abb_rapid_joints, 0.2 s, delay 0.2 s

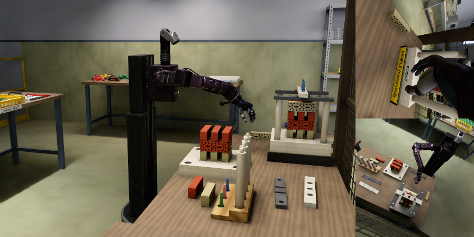R joints 102 54 -114 102 57 -43 4, 588 -233 172, 38 -42 -83, 65 76 -9, 34, tips 12 16 104, 20 63 105, 5 62 105, -8 34 56, -18 33 50. Torso joints 641. Base. Camera 737 -2148 586, -27 94 -21, 96 27 0
MoveAbsJ [102.3,54.0,-114.5,101.8,56.7,-42.5,4.2], vmax, fine, tool0;
g_MoveTo 34.3;
Set_thumb [12.4,15.9,104.2];
Set_index [19.7,63.0,105.3];
Set_middle [5.5,62.4,105.0];
Set_ring [-8.2,34.0,55.6];
Set_little [-18.0,33.0,50.1];
Set_torso [641.5];
Set_base [0.0,0.0,0.0];

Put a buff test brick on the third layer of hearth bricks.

MoveAbsJ [96.4,41.2,-113.8,92.2,67.4,-30.7,-9.1], vmax, fine, tool0;
Set_thumb [12.2,15.9,104.2];
Set_index [19.7,62.9,105.1];
Set_middle [5.5,63.0,104.7];
Set_little [-18.0,33.0,49.5];
Set_base [0.0,0.1,0.0];
